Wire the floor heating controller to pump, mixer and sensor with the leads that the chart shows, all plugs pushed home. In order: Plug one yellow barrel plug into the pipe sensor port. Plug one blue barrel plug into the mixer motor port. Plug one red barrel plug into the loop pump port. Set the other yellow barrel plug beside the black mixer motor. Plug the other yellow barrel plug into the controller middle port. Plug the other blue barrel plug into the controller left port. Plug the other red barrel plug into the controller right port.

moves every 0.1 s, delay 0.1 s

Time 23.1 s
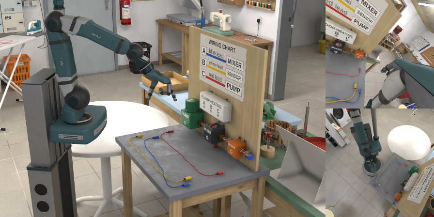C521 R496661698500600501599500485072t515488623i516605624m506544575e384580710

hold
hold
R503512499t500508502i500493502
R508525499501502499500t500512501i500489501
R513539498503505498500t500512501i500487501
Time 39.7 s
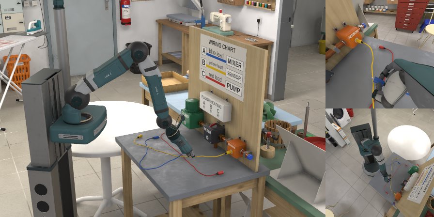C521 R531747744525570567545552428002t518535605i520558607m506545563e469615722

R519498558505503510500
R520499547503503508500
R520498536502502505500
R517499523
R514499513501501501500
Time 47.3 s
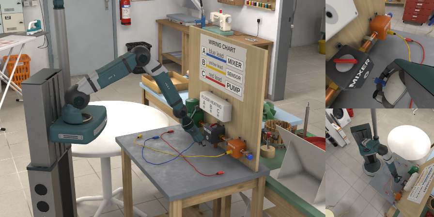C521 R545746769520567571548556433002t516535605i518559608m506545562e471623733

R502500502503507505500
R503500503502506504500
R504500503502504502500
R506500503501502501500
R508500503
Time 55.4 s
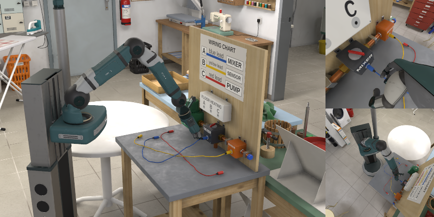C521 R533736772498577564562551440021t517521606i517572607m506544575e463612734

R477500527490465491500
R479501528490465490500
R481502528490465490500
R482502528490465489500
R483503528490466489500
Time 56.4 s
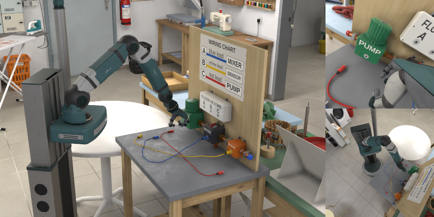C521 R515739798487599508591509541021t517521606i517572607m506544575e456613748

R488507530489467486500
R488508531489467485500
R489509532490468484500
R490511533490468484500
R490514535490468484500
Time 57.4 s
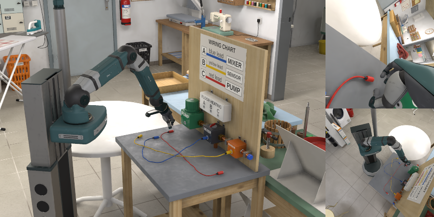C521 R510754827543589487515507599021t517521606i517572607m506544575e453631767

R498510504500498499500
R499505501
hold
hold
hold
R498503500500492491500
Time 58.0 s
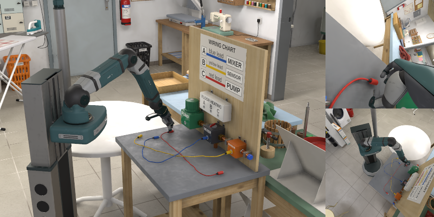C521 R509757828544589488513507599021t517521606i517572607m506544575e453634768

R497506499500485482500
R497510499500484480500t500503500i500497500m500500498
R498512499500488483500t500505500i500496500m501500500
R499510499500493490500i500495500
R499506499500497496500t501503500i501495500m500500501
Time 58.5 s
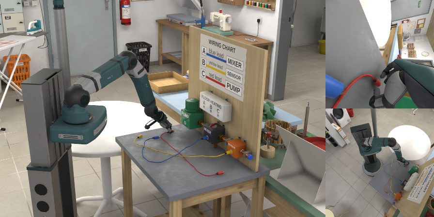C521 R509760829568573500493506600016t517525606i517569607m506544574e453639770

R500502500i501495500
Rt500502500i500496500
Rt500502500
Rt500503500
R500501499t500502500i500499500
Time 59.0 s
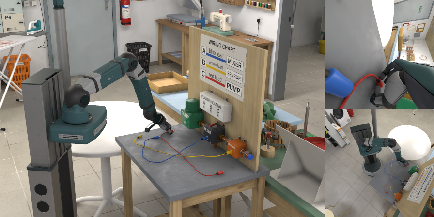C521 R509761829569572501492506599010t517528606i518564607m506544574e453639771

Rt500503499i500496499m500500498
Rt501507497i502492497m500500497
Rt501509496i502489496m500500497
Rt501504499i501495499m500500497
Rt500504499i500495498m500500497
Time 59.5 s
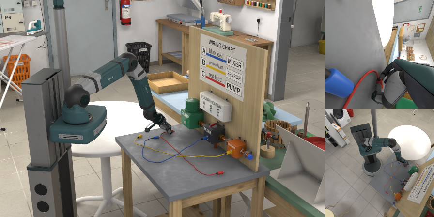C521 R509761829569572501492506600003t518533605i519560607m506544571e453639771

Rt501509496i502490495m500500497
Rt502513493i503486492m500500497
Rm500500497
Rt501515492i503484491m500500497
R500498499m500500497
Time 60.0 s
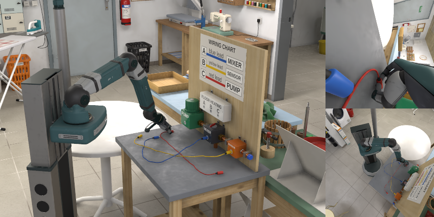C521 R509761829569572501492506600003t519534605i518559607m506544566e453639771

R500494499499499500500
R500486499496497499500t500514493i502486492m500501498
R499478497491495499500t500510495i501489494m500501498
R497474494484491500500t500506498i499492496
R496473491479487500500t501506497i499491495m500501499
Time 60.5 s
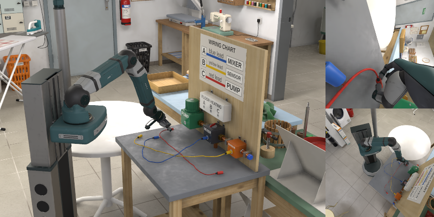C521 R509755828570571498487516598003t517534605i519559608m506545563e451631768

R495476486477485501500t501509496i502490494
R494479482478485502500t501511495i502488493
R494483481481487503500t502512494i503487492
R495487481485490503500t502514493i503485491
R498490484491494502500t502515491i503484489
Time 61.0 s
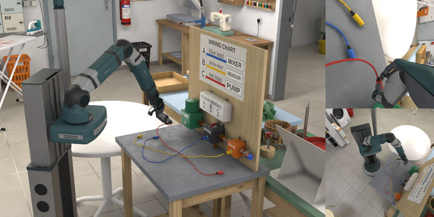C521 R505743820570571490463548579003t518534606i520559608m506545562e447619763

R501493487t501514493i500486490
R502496492t501512494i501487492
R502499497t501508496i500491494
Rt501506498i499492495
hold
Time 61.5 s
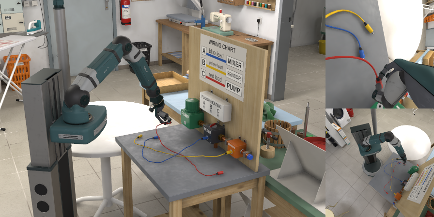C521 R505741815570571488460552575003t518534606i520559608m506545562e447617762

hold
hold
R507502500500501500500
R513505500501502499500
R516506500
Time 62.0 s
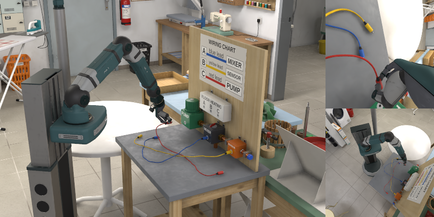C521 R507741815570571488461552576003t518534606i519559608m506545562e449619762

R515505501501501498500
R514504502501501498500
R514503502501501499500
R515502503501501499500
R514502504
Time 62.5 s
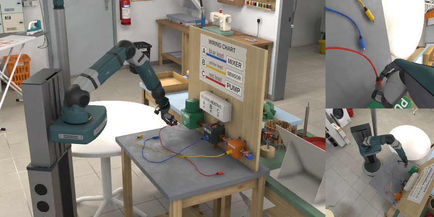C521 R515744816571569487464552578003t518534606i519559608m506545562e452623762

R513501505500500499500
R513501505
R512501505
R510500504
R508499504
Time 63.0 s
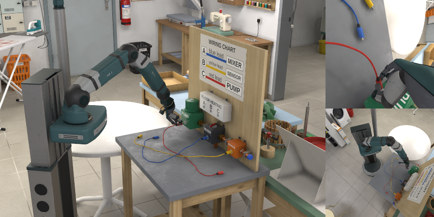C521 R522745819572569487464552578003t518534606i519559608m506545562e455628763

R507499503500500500500
R506499502
R506499502t501507497i501492495
Rt501509496i501490494
Rt500510495i501488492
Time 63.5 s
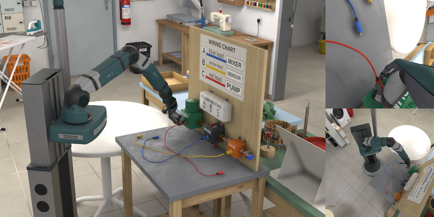C521 R525745820572568486464553577003t519534606i519559608m506545562e456629763

Rt500512494i502487491
Rt500514494i503486491
Rt501515493i504484490
R502499500
Rt501517491i503482488
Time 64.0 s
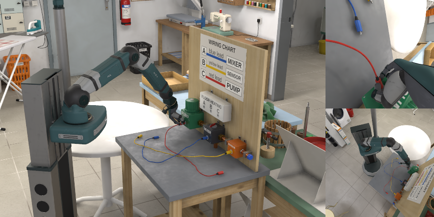C521 R525745820572568486464553577003t519534606i518559608m506545562e456629763

R505498501t501518490i504481487
R507498501i504481486
R509498502
R510498503
R511497503501501499500
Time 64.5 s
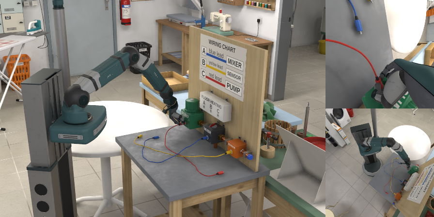C521 R526745820571569486464553577003t520534606i519559607m506545562e456630763

R512496502t500519489i503481488
hold
R509497500
R506498500
R503498500
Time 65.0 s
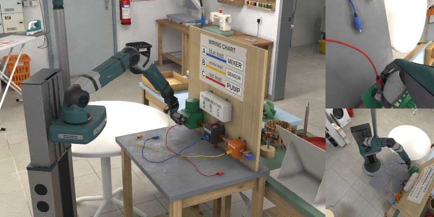C521 R527744821572568486465553577002t520536605i519560608m506545562e456631763

R500499500501500500500
R499500500
R498500500
hold
hold
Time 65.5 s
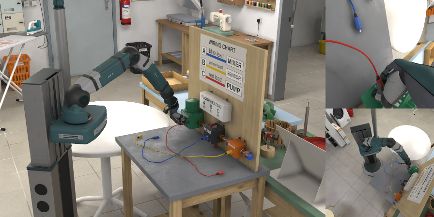C521 R526745821572568486465552578002t519535605i518560609m506545562e456630763

Rt500509495i502489494
Rt500500499i500499500
Rt500498501i500502500
Rt500496501i499505500
Rt499493500i499508499m500499503
Rt499492501m500498507
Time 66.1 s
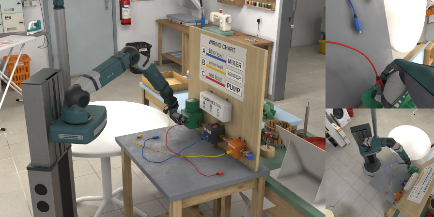C521 R526745821572568486465552578009t519531606i517565609m506545563e456630763

Rt499496500i500502499m500498508
Rm500499507
Rm500500505
R500499500t499500500
R499497500m500501502
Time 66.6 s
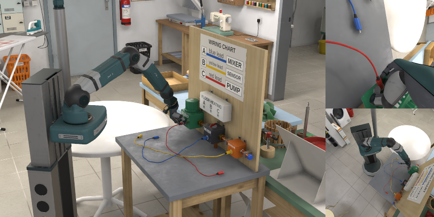C521 R526744821572568486465552578013t518527606i517567608m506543573e456630763

R497494499
R494489499500499500500m500500501
R491483498
R485478497t499495500i499505500
R477474496501500501500
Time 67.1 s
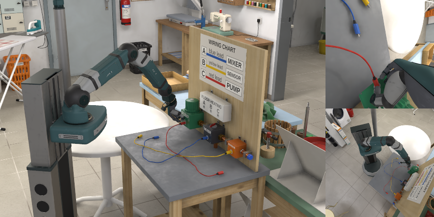C521 R522738820572568487464552577015t517525606i517568608m506543574e453623762

R465478495503502502500
R452486493505505504500
R444496492507508506500
R443504492508511508500
R443511492508512509500
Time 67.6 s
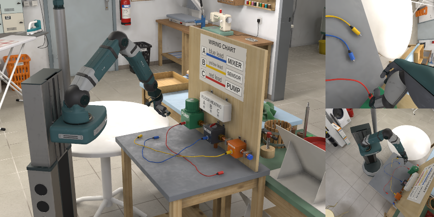C521 R497732816565575487469541586021t516522606i517572608m506543574e441609759

R444517492508511509500
R447523493508510508500
R449530494508510508500
R458534496507508508500
R470533497505506506500
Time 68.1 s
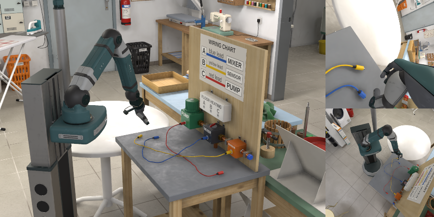C521 R472744813552585488480525595021t516522606i517572608m506543574e436608763

R482528498
R491521500501501502500
R496514501
R498507500
R499502500
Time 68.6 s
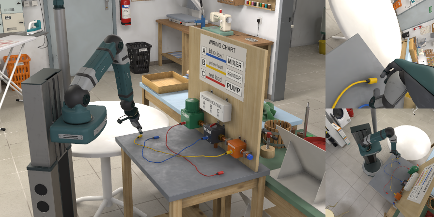C521 R465756812547587489484521596021t516522606i517572608m506543574e436617770

hold
hold
R499503499504491491500
R499507499506483482500i500499500
R498510498506482481500t500503500i500497499m500500499
R499511499505487484500t501504500i501495500m500501500
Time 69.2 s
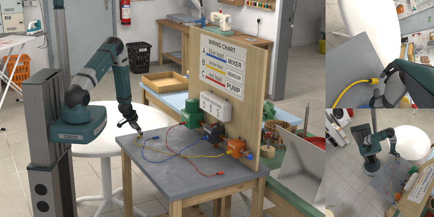C521 R465758813561579502472520594021t516522606i517572608m506543574e437622773

R499510499503492490500t501504500i501495500m500500501
R499507499501496495500t501503500i501496500m500500501
Ri500495500
R500503499t500502500
Rt500503500
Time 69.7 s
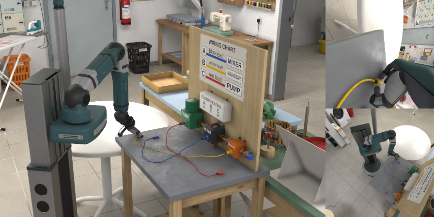C521 R465760813571570512465520591012t517527606i518565607m506544575e437627776

Rt500503500
Ri500500501
Rt501504498i501495498m500500498
Rt501509496i502489495m500500497
Rt502513494i503486493m500500497
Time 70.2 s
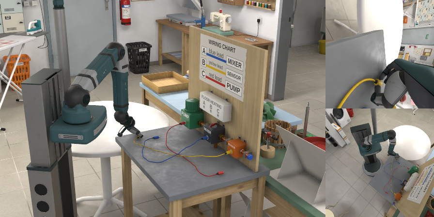C521 R465760813570570512465520591007t517531605i518562607m506544573e437627776

Rm500500497
R501502498500501501500t502513495i502489496m500500497
R503503495505505502500t500512495i501490496m500500497
R506504493510509504500t500510496i501491497m500500497
R507505491512511504500t500507496i501492497m500500497
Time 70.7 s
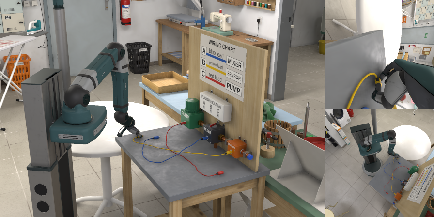C521 R465760812570571512469514594003t518534605i518560606m506544569e438629776

R507505491512510504500t501507496m500500497
R505505493508507503500t503512494i503487493m500500497
R503504496t503513494i503485492
R501500497t503514493i502483491m500501498
R502496496
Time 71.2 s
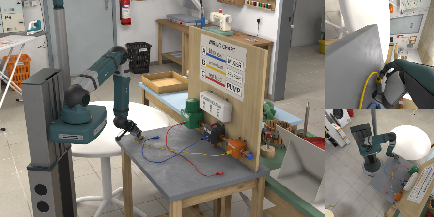C521 R467761810568572515480499598002t517535605i520560607m506544564e441632776

R507484495498501499500
R514473492497501498500t501512494i502487493m500501499
R525464485493502497500t501508496i502491495m500501498
R536460479489502496500t500507497i501493496
R542461475486501496500t501508496i502491495m500499500
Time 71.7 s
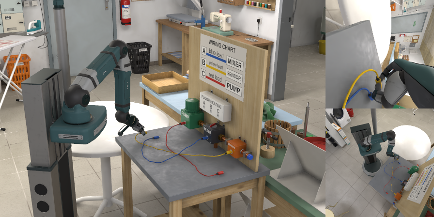C521 R475748805571570508482508598004t518534606i518559608m506546562e442616765

R546463473484501496500t501510495i502489494m500500501
R548466473483499497500t501512494i503488493m500500501
R550468473482498498500t501514493i503487492
R552470473482497499500t501515491i502485490
R553471472483496499500t501515491i499485489
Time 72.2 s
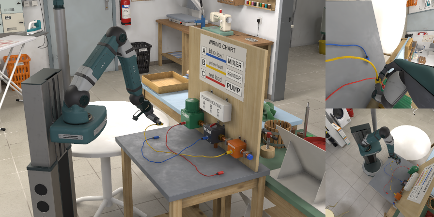C521 R499730791575566489481537591002t518534606i524558608m506545563e443601747

R554472474484495500500t502517491i498483489
R556473475484495502500
R559474478486496503500
R559477482488496503500
R551482488491496502500
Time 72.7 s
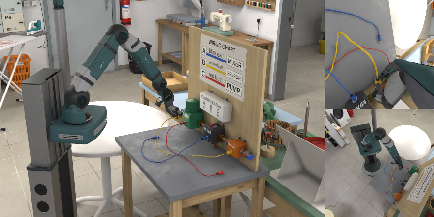C521 R527716779575563478472559576003t518534607i519558608m506545563e449600738

R541488495494497502500
R530493500
R520497502499500500500
R511499501
R505500501t502514492i503487492
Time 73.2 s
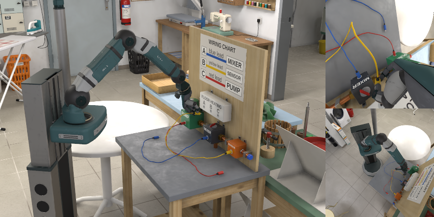C521 R544711778574563475468564570003t518534607i519558608m506545563e455606739

Rt502509495i502491495m500500499
Rt501508495i501492495
Ri502492495
hold
hold
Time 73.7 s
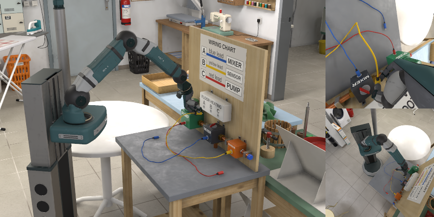C521 R545711778574563475468564570003t518533607i518558608m506545562e455606739

hold
hold
hold
R502499499500498498500
R505499499500496495500
R507498499501494492500
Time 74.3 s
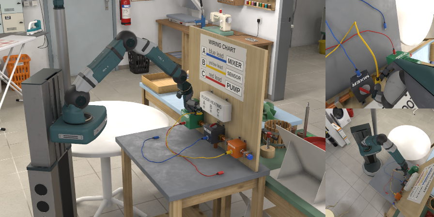C521 R546711778576561477469565569003t518533606i519558608m506545562e455606738

R509498500501493489500
R510498500500493488500
R510498499500493489500
R508498499499494491500
R505499499499496494500
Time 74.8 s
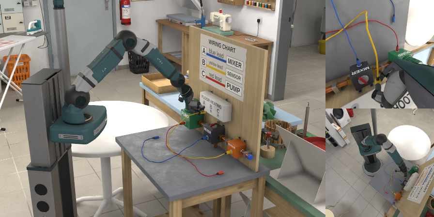C521 R551709779588546487473570566003t518533606i519558608m506545562e455605737

R502500500500498496500
R501500500
hold
hold
hold
R502501501498499501500
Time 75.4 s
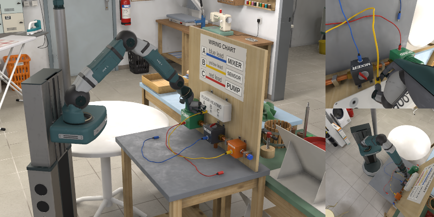C521 R552709779590541489475572565003t518533606i519558608m506545562e456605737

R505501503497498501500
R507500504
R507500503
R507499503
R506500502
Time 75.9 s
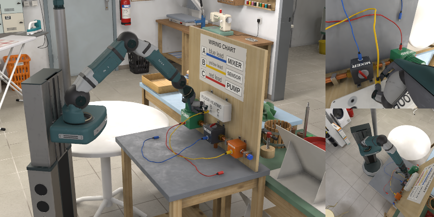C521 R555709780590542490473573563003t518533606i519558608m506545562e457608738

R505499502
R504498501
R504498501t501509496i501491495m500500501
R503499501t501511495i501490494
Rt501512494i502489494
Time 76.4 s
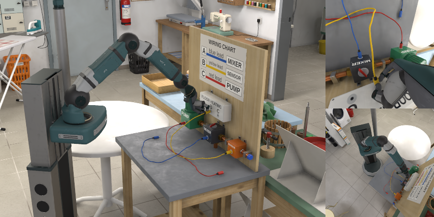C521 R557709781590542490473573562002t519534606i518558607m506545562e458609739

Rt501514492i502487493
Rt502516491i503486492
Rt502518490i501484490
Rt501511494i500491495
Rt501510495i501491496
